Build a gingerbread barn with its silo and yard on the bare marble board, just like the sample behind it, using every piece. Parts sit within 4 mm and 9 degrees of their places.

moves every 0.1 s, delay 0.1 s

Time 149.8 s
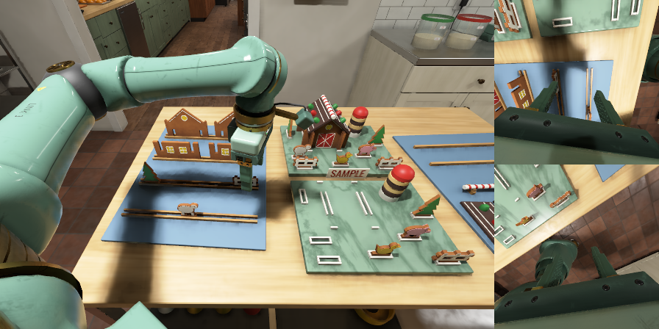C544 R593574271500600500594500467055e624528206 L500584341500600500472500404070e429541338 E534543

L477497551501488500500
L479500549501488501500
L482504542501490501500
L486507533501492500500
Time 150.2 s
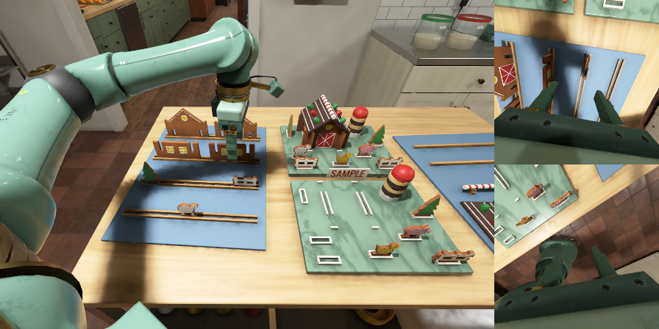C544 R593574271500600500594500467055e624528206 L491584362500600499489499401070e424542337 E534543

L491510520502495500500
L496511510
L499507503
hold
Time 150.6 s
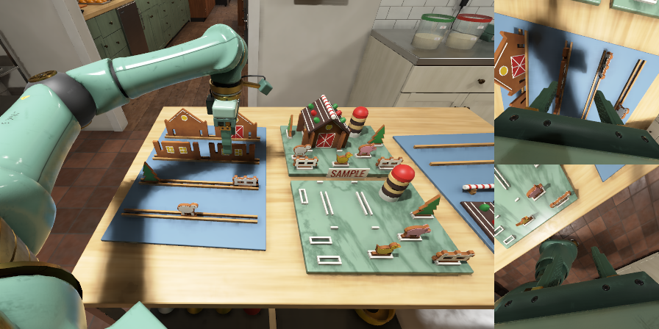C544 R593574271500600500594500467055e624528206 L488588368500600500493500400070e424544336 E534543

hold
hold
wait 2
L501499499
hold
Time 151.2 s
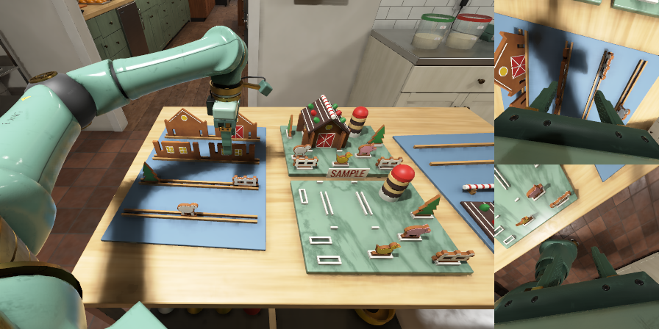C544 R593574271500600500594500467055e624528206 L488588368500600501493501400070e424544336 E534543

hold
hold
L500502509500499500460
L500505517
L500510520500500499500
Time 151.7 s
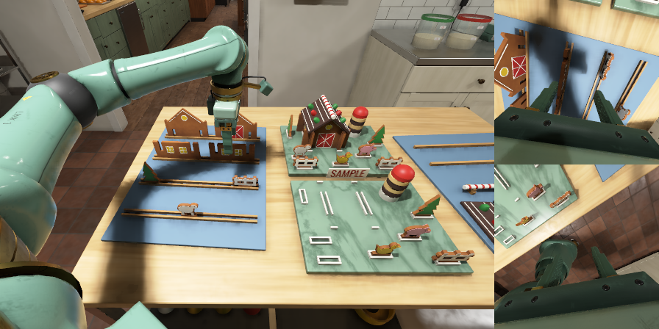C544 R593574271500600500594500467055e624528206 L489589370500600500494500400039e426545337 E534543

L500515518500500499500
L500519511
L500521504
L500519501
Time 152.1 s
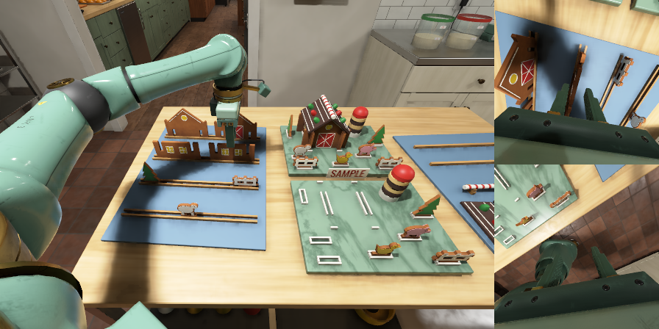C544 R593574271500600500594500467055e624528206 L489595376501600500494500400030e428548337 E534543

L500515500
L500508499
hold
hold
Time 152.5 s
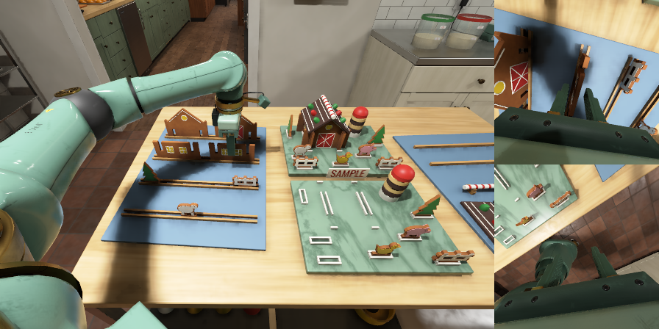C544 R593574271500600500594500467055e624528206 L489601377501600500494500400030e428551337 E534543

L499499500500500500477
hold
hold
hold
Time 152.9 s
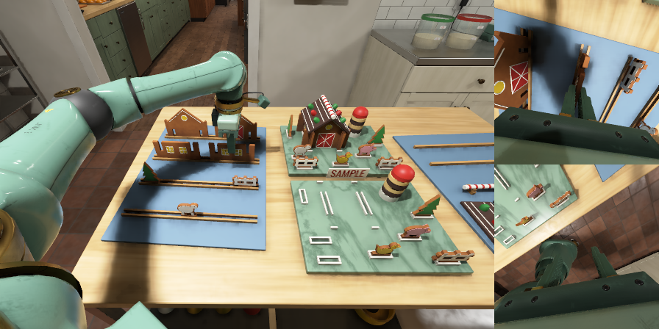C544 R593574271500600500594500467055e624528206 L489601377501600500494500400006e428551337 E534543

hold
L500500499500500500497
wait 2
L500500500500500500506
hold
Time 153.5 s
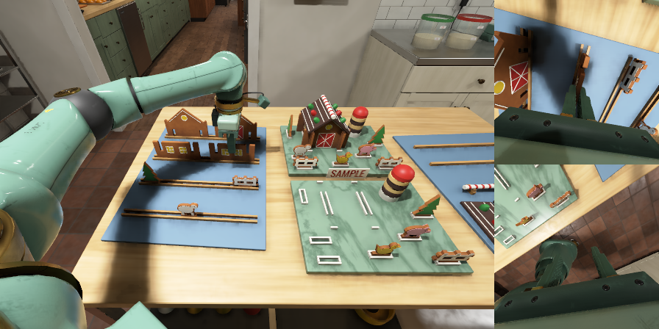C544 R593574271500600500594500467055e624528206 L489601377501600500494500400005e428551337 E534543

L500496500
L500489500
L504482496500503500500
L511479491500509500500
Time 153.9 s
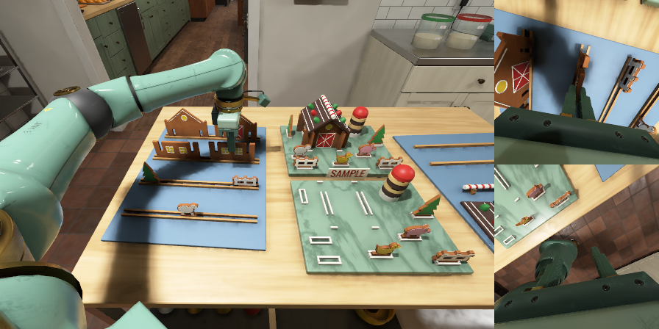C544 R593574271500600500594500467055e624528206 L489598377501600500494500400006e428549337 E534543

L523479484500517500500
L533481477500524500500
L541484471500530500500
L544489468500533500500
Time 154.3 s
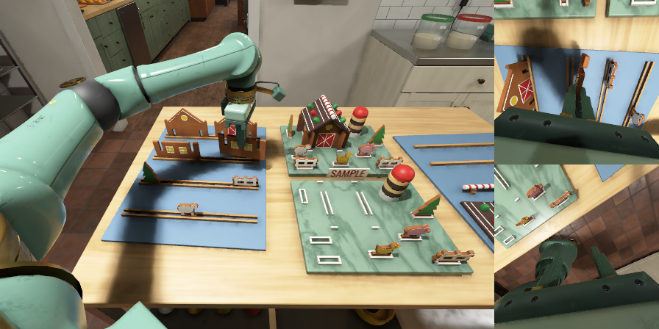C544 R593574271500600500594500467055e624528206 L498591370501600500470500404006e433547339 E534543

L545491468500534500500
L546494468500534500500
L546496467500534500500
L546499467500534500500e543509496
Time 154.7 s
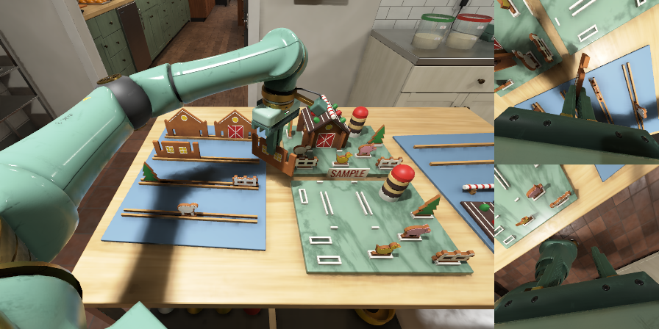C544 R593574271500600500594500467055e624528206 L518587357500600500427500431006e449547340 E534543

L545502468500533500500
L543505469500532500500
L538508472500528499500
L530512478500522499500
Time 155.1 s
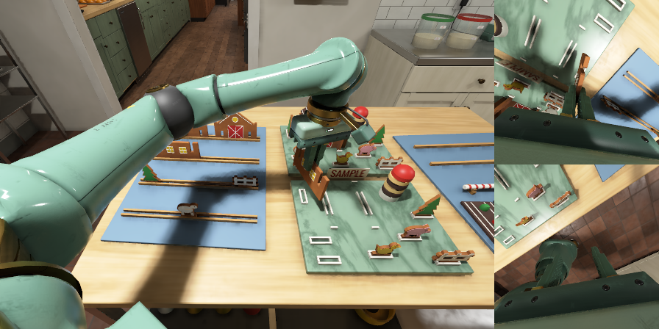C544 R592574271500600500594500467055e624527206 L537588342499600500403499476006e468550337 E534543

L520514485500515499500
L510514492500508500500
L503510497500503500500
hold
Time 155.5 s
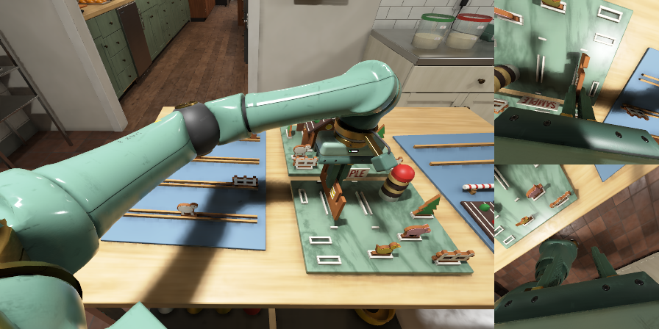C544 R592574271500600500594500467055e623527206 L547594336500600500400500500006e477556333 E534543

L500500500
hold
hold
L499500499
L498502498
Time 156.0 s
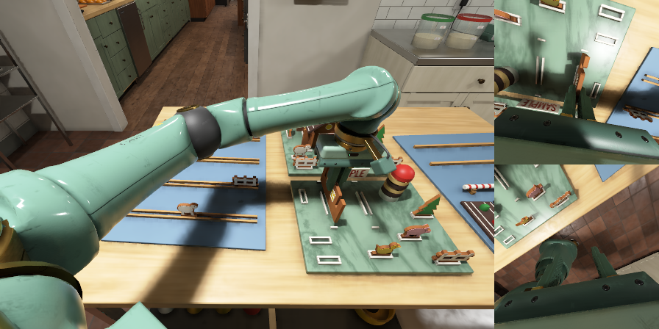C544 R592574271500600500594500467055e624528206 L547595336500600500400500501006e477557333 E534543

L498504499
L499504499
L500503499
L501501499
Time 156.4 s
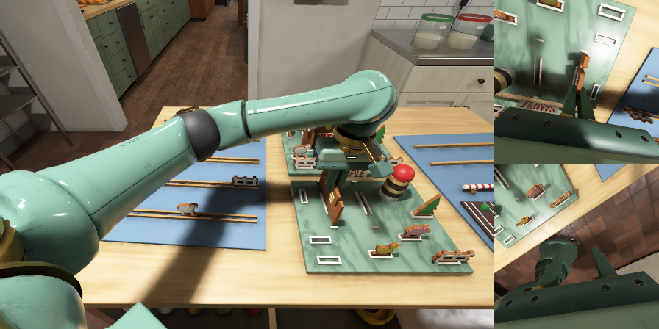C544 R592574271500600500594500467055e624528206 L547596335500600500400500500006e477558333 E534543

L502500500
L502500500
L502501500
L500503500
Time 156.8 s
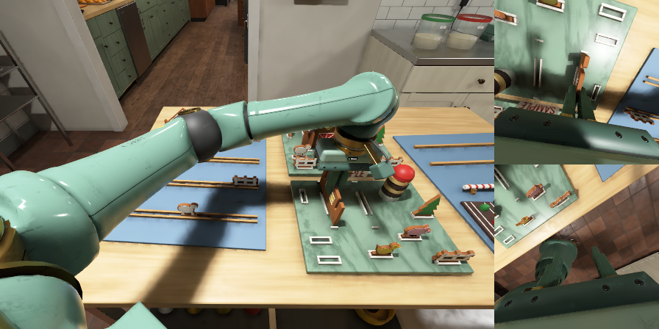C544 R593574271500600500594500467055e624528206 L548597335499600499400499501006e478558332 E534543

L499504500
L499504499
L499503499
Le500505498
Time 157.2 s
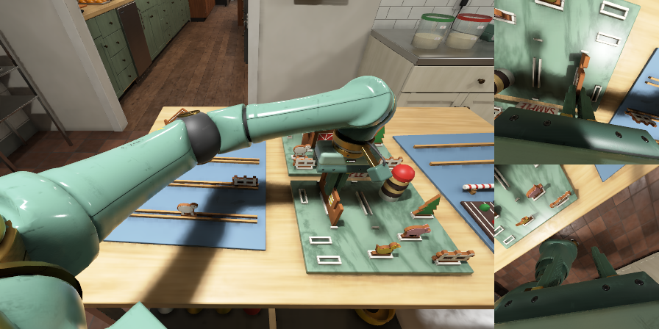C544 R592574271500600500594500467055e624528206 L547599335500600500400500500006e477559332 E534543

hold
hold
hold
L500500500500500500517
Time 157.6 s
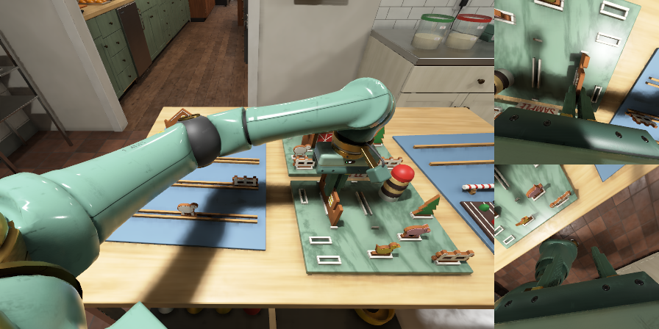C544 R593574271500600500594500467055e624528206 L547599335500600500400500500006e477561332 E534543

hold
hold
hold
L500495499
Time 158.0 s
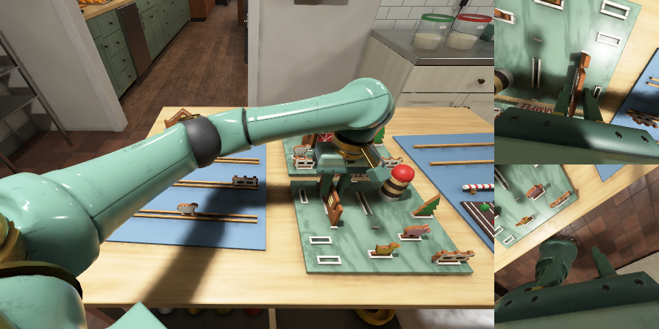C544 R593574271500600500594500467055e624528206 L547599335500600500400500500023e477561332 E534543

L500487499
L498480500500499500500
L495475501500497500500
L488476501500491500500
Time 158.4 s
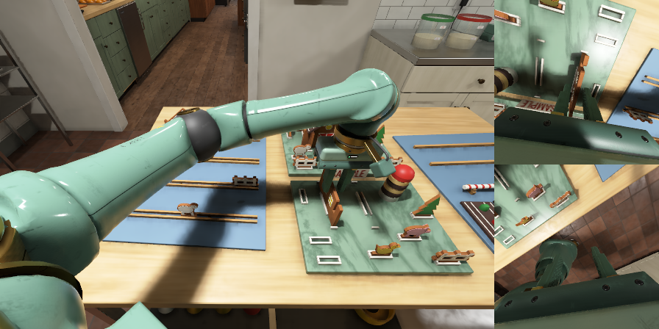C544 R593574271500600500594500467055e623528206 L547594335500600500400500500023e477557333 E534543

L479480503500482500500
L470485504500474500540
L462489505500467500540
L459493505499464500540
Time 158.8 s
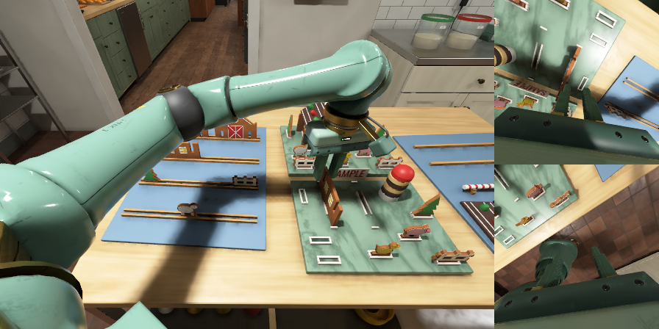C544 R593574271500600500594500467055e624528206 L537585337501600501405501469044e464546338 E534543

L458496505499464500511
L458500505499464500500
L458503505499463501500e458494501
L459505505499464501500e460497498
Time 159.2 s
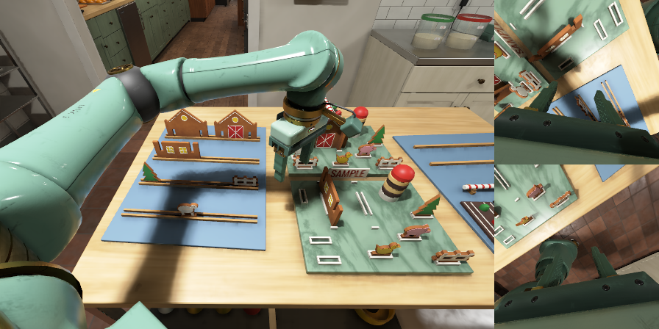C544 R593574271500600500594500467055e624528206 L521584339501600500429501429070e449542340 E534543

L459508505500465501500
L462512504500468501500
L469515504499473500500
L478516503499480500500
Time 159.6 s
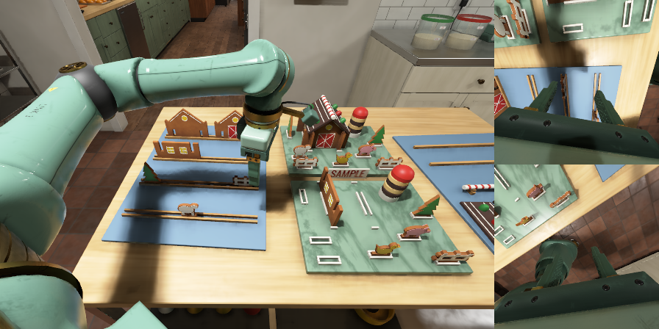C544 R593574271500600500594500467055e624528206 L504588341500600501474501404070e433542339 E534543

L487515501500489500500
L494511500500496500500
hold
hold
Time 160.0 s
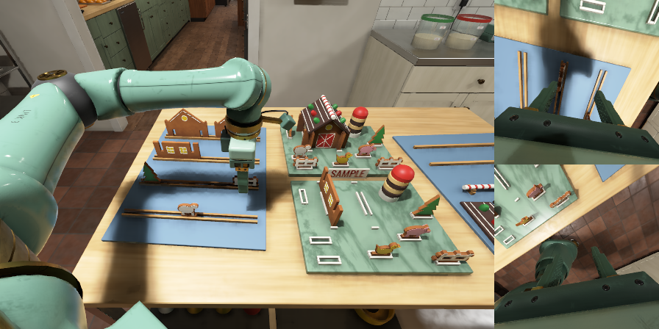C544 R593574271500600500594500467055e624528206 L498594342501600500493500400070e426544337 E534543

hold
L500502508500500501460
L501505517
L502510520
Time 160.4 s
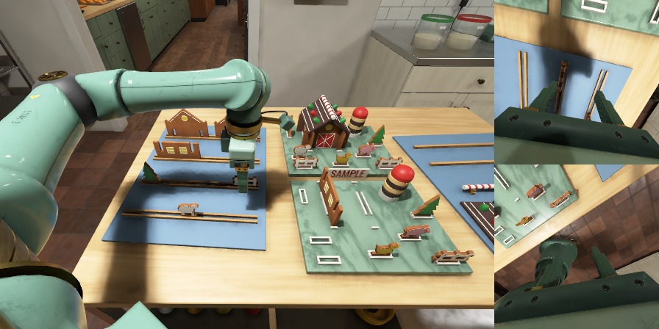C544 R593574271500600500594500467055e624528206 L498595344500600500493500400070e426544337 E534543

L501514518501500499500
L500518511
L500520504
L500519501
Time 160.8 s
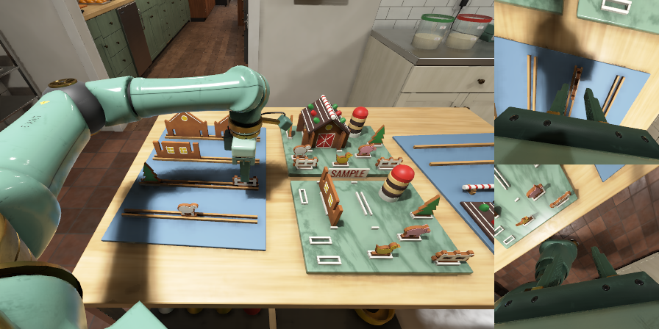C544 R593574271500600500594500467055e624528206 L498601351500600500493500400030e427548337 E534543

L500514500
L500508499
hold
hold
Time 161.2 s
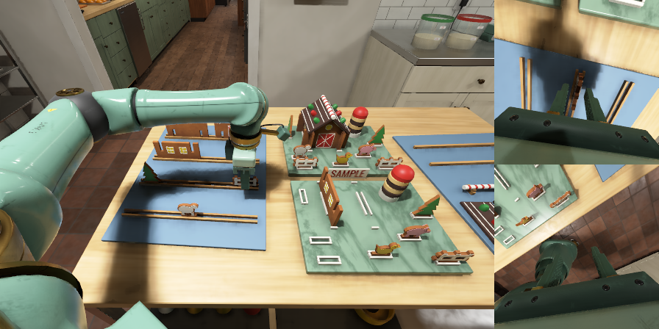C544 R593574271500600500594500467055e624528206 L498607351500600500494500400030e427551337 E534543

L500499500500500500476
hold
hold
hold
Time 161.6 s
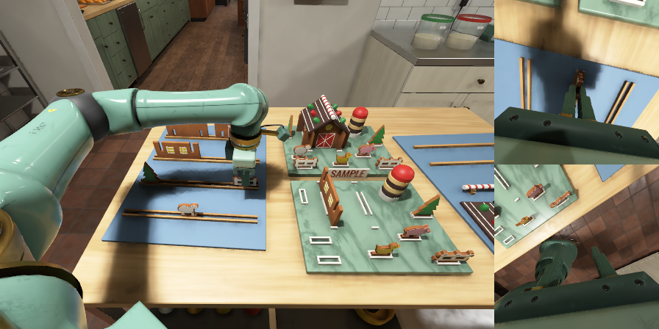C544 R593574271500600500594500467055e624528206 L499607352500600500493500400006e428551337 E534543

hold
L500499499500500500497
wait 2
L499500500500500500506
L499498500
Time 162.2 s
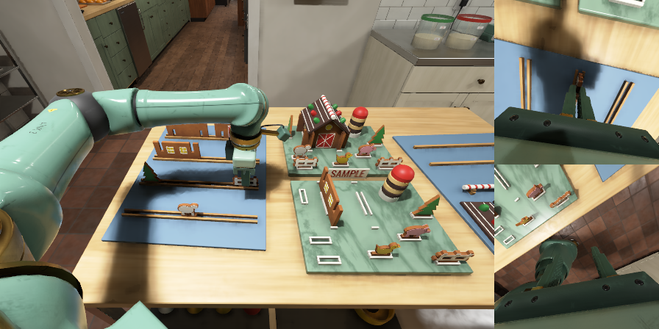C544 R593574271500600500594500467055e624528206 L499607351500600500493500400006e428551337 E534543

L500491499
L502484497
L507479490
L515478481500499500500
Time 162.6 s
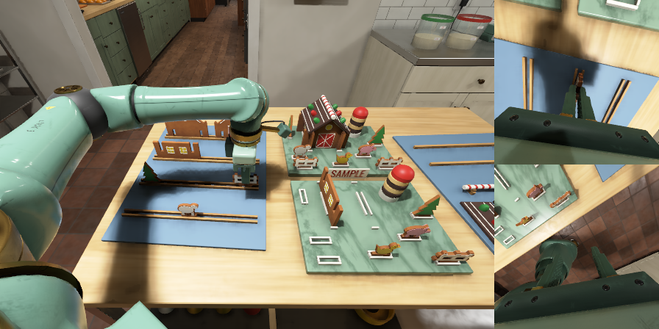C544 R593574271500600500594500467055e624528206 L499603350500600500494500400006e428548337 E534543

L525480470
L532483461500499500500
L535487455499498500500
L537490453499498500500
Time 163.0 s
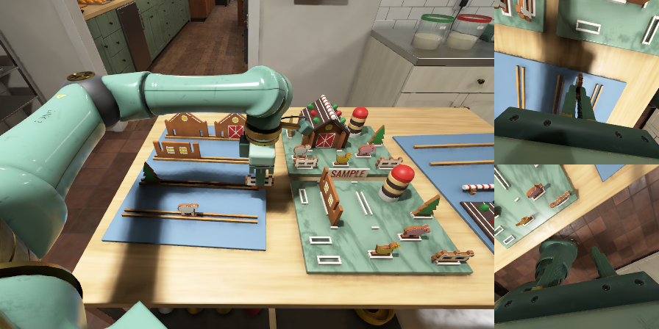C544 R593574271500600500594500467055e624528206 L509596339500600501495501400006e437545339 E534543

L537494453
L537498454500499500500
L537502454500498499500
L535505457e548503491
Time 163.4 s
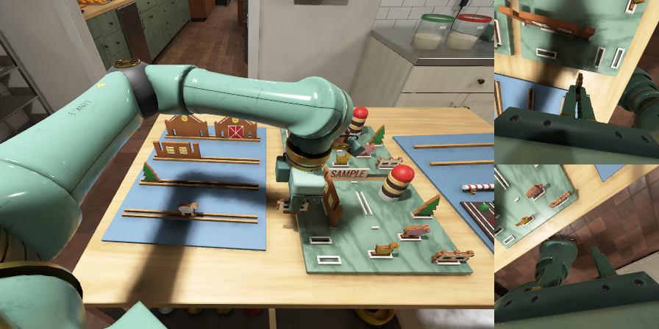C544 R593574271500600500594500467055e624528206 L525593319499600501497501400006e457540340 E534543

L529509464499499499500
L522514472
L514515482
L506514492
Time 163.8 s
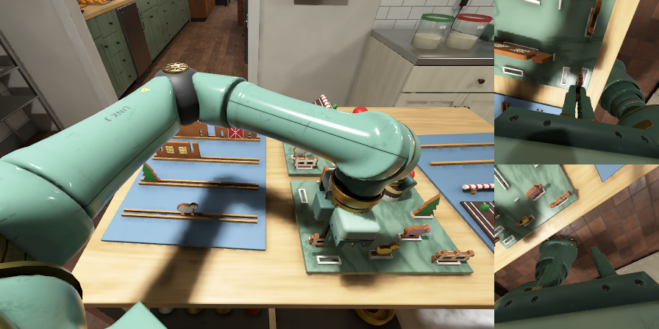C544 R592574271500600500594500467055e623528206 L538597303499600500499500400006e474542336 E534543

L501508498
hold
L500500500
hold
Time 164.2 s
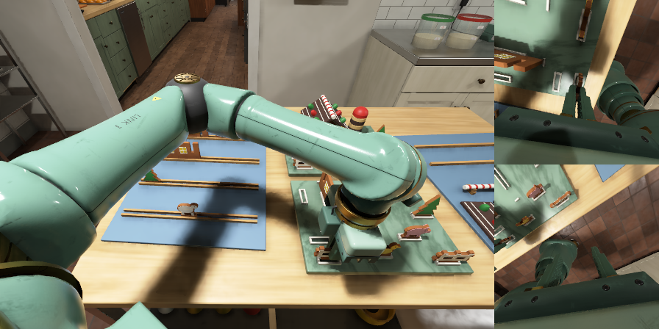C544 R593574271500600500594500467055e624528206 L540601301500600500499500400006e476545335 E534543

hold
L500502500
L500504499501499500500
L500504499
L500504499
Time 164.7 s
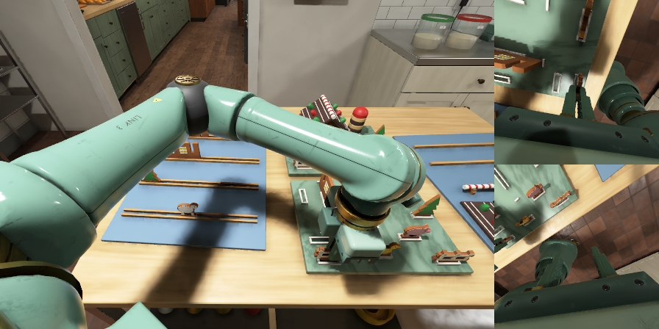C544 R593574271500600500594500467055e624528206 L540602301500600500500500400006e476545335 E534543

L500503500
L500501501
L500502502
L499502503
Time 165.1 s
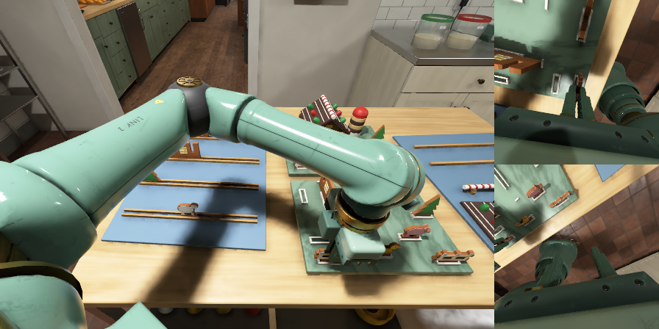C544 R593574271500600500594500467055e624528206 L540603301500600501500501400006e477546335 E534543

L499502502
L499504501
L500505500
L500505500
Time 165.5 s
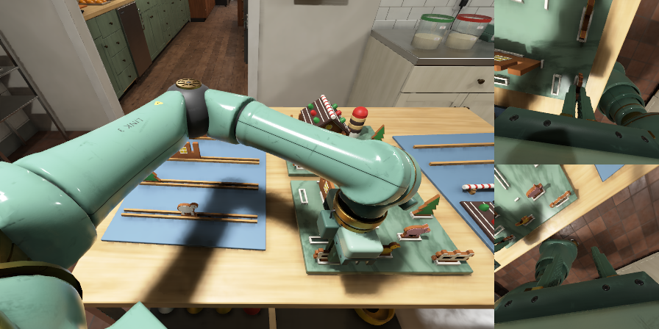C544 R593574271500600500594500467055e624528206 L540604301500600500500500400006e476547335 E534543

hold
hold
L499502500
hold
L500500500
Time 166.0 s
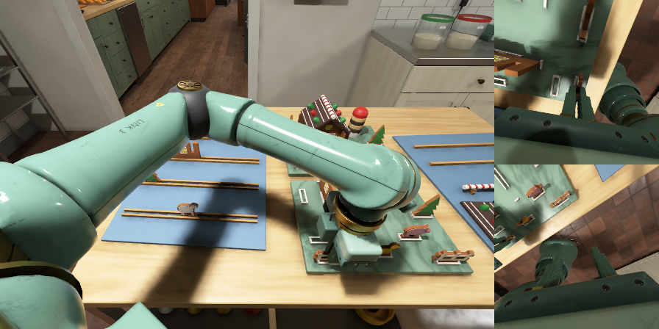C544 R593574271500600500594500467055e624528206 L540605301500600501500501400006e476547335 E534543

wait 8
L500500500500500500517
hold
hold
hold
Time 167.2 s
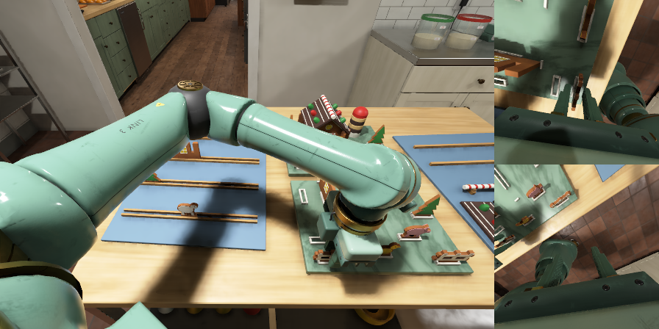C544 R593574271500600500594500467055e624528206 L540605301500600501500501400023e476547335 E534543

L499497499
L499491499
L499483500
L496475502
